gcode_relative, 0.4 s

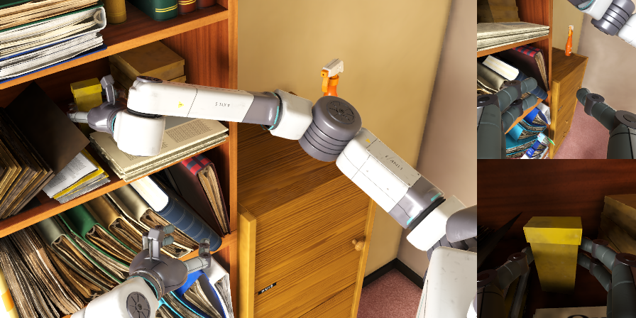R 789 -318 1559, 77 -60 -23, -62 -79 0, 51, tips 0 -35 146, 12 33 147, -12 33 147. L 496 -80 1472, -5 -96 -26, -100 5 0, 49, tips 0 34 146, 12 -32 147, -12 -32 147. Camera 174 678 2281, 23 -76 -61, -96 -29 0

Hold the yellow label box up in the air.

T1 G91 G1 X0.2 Y0.2 Z0.0 A0.0 B0.0 C0.0 S33.0
T1 M100 (thumb) 0.0 13.6 -3.1
T1 M100 (index) 0.0 -9.3 -2.2
T1 M100 (middle) 0.0 -8.3 -2.1
T2 G91 G1 X0.1 Y0.1 Z0.0 A0.0 B0.0 C0.0 S50.0
